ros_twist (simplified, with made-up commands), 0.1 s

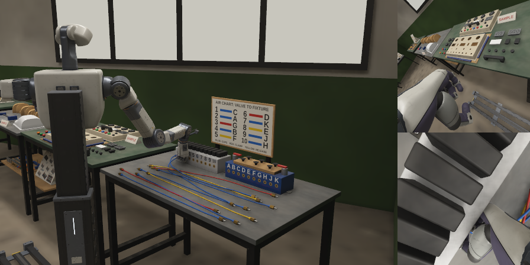R 495 -553 34, 69 36 -62, -55 -30 -78, 0, tips 15 38 103, 18 59 109, 7 45 63, -10 43 56, -22 41 51. L 502 256 316, 0 0 -100, -100 0 0, 15, tips 17 -25 106, 17 -68 107, 6 -44 74, -10 -40 66, -21 -39 60. Base. Camera -1789 -329 728, 96 -15 -22, -15 -99 0

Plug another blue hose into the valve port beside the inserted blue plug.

right_twist: {linear: {x: -0.015, y: 0.024, z: 0.000}, angular: {x: 0.00, y: 0.00, z: 0.00}}
right_gripper: {position: 0.000}
right_thumb: {thumb_x: 0.000, thumb_y: 0.000, thumb_z: 0.000}
right_index: {index_x: 0.000, index_y: 0.000, index_z: 0.000}
right_middle: {middle_x: 0.000, middle_y: 0.000, middle_z: 0.000}
right_ring: {ring_x: 0.000, ring_y: 0.000, ring_z: 0.000}
right_little: {little_x: 0.000, little_y: 0.000, little_z: 0.000}
left_twist: {linear: {x: 0.000, y: 0.000, z: 0.000}, angular: {x: 0.00, y: 0.00, z: 0.00}}
left_gripper: {position: 0.016}
left_thumb: {thumb_x: 0.000, thumb_y: 0.000, thumb_z: 0.000}
left_index: {index_x: 0.000, index_y: 0.000, index_z: 0.000}
left_middle: {middle_x: 0.000, middle_y: 0.000, middle_z: 0.000}
left_ring: {ring_x: 0.000, ring_y: 0.000, ring_z: 0.000}
left_little: {little_x: 0.000, little_y: 0.000, little_z: 0.000}
cmd_vel: {linear: {x: 0.000, y: 0.000}, angular: {z: 0.00}}
